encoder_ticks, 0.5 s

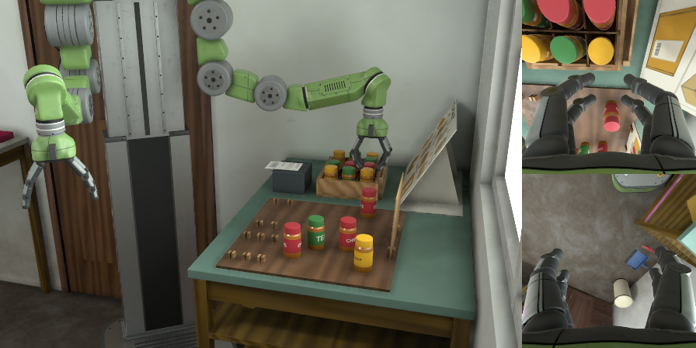R joints 9 -24 85 56 110 160 10, 462 -260 1021, 0 0 -100, 0 100 0, 126, tips 18 -74 147, 18 74 147, -18 74 147, -18 -74 147. L joints 68 1 60 41 134 128 -57, 254 640 928, -1 0 -100, 55 84 0, 40, tips 18 28 147, 18 -28 147, -18 -28 147, -18 28 147. Torso joints 784. Base. Camera 1774 -181 1502, -90 28 -33, 30 95 -2
2155,1777,3016,2681,3297,3863,2167,126,18,-74,147,18,74,147,-18,74,147,-18,-74,147,2826,2060,2732,2512,3575,3499,1397,40,18,28,147,18,-28,147,-18,-28,147,-18,28,147,784,0,0,2048

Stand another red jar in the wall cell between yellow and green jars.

2155,1776,3017,2682,3297,3864,2167,126,18,-74,147,18,74,147,-18,74,147,-18,-74,147,2671,2066,2707,2541,3567,3518,1541,40,18,28,147,18,-28,147,-18,-28,147,-18,28,147,784,0,0,2048
